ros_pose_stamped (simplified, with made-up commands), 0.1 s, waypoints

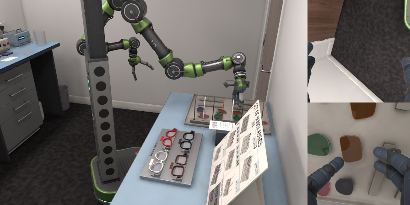R 549 -550 956, -1 -4 -100, 32 95 -4, 44, tips 0 -31 146, 12 30 147, -12 30 147. L 236 192 919, 51 -16 -84, -82 20 -53, 126, tips 0 75 145, 12 -74 147, -12 -74 147. Base. Camera -292 -1709 1652, 27 85 -44, 95 -31 -2
right_pose: {position: {x: 0.5491, y: -0.5504, z: 0.9564}, orientation: {x: -0.163, y: -0.987, z: 0.018, w: 0.002}}
right_gripper: {position: 0.0436}
right_thumb: {thumb_x: 0.0000, thumb_y: -0.0310, thumb_z: 0.1455}
right_index: {index_x: 0.0115, index_y: 0.0296, index_z: 0.1466}
right_middle: {middle_x: -0.0115, middle_y: 0.0299, middle_z: 0.1467}
left_pose: {position: {x: 0.2358, y: 0.1922, z: 0.9187}, orientation: {x: -0.590, y: 0.758, z: -0.230, w: 0.157}}
left_gripper: {position: 0.1261}
left_thumb: {thumb_x: 0.0000, thumb_y: 0.0752, thumb_z: 0.1454}
left_index: {index_x: 0.0115, index_y: -0.0741, index_z: 0.1465}
left_middle: {middle_x: -0.0115, middle_y: -0.0741, middle_z: 0.1465}
base: {forward: 0.0000, left: 0.0000, turn_left: 0.000}

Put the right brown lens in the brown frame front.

right_pose: {position: {x: 0.5426, y: -0.5595, z: 0.9487}, orientation: {x: -0.154, y: -0.988, z: 0.021, w: 0.008}}
right_gripper: {position: 0.0431}
right_index: {index_x: 0.0115, index_y: 0.0296, index_z: 0.1465}
right_middle: {middle_x: -0.0115, middle_y: 0.0302, middle_z: 0.1466}
left_pose: {position: {x: 0.2352, y: 0.1921, z: 0.9189}, orientation: {x: -0.591, y: 0.758, z: -0.228, w: 0.158}}
base: {forward: 0.0002, left: -0.0001, turn_left: 0.000}
